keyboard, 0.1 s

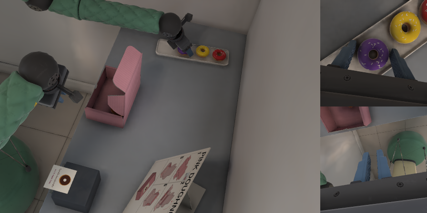R -223 833 580, 3 94 33, -25 33 -91, 14. L 191 1068 1019, 41 87 29, 57 0 -82, 67. Base. Camera 1889, 7 83 55, 100 -8 0

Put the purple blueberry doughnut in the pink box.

L> x4
